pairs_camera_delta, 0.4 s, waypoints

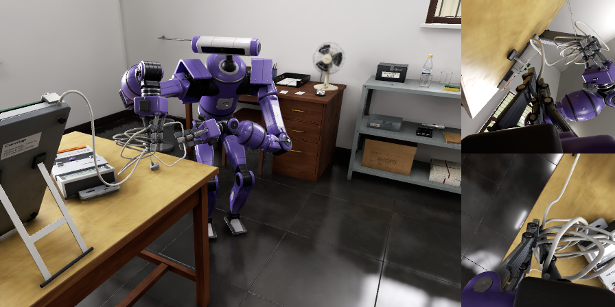R -261 -25 1127, 3 100 5, -98 2 19, 8. L -204 -56 1386, -81 30 -50, 43 -29 -86, 0. Camera 1376, 1 -92 -40

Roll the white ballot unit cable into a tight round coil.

R: position x=+0 y=-2 z=-1 rotation rx=-0.3 ry=-2.3 rz=+0.0 grip=-3 | L: position x=-3 y=+12 z=-12 rotation rx=-12.6 ry=+4.7 rz=-8.8
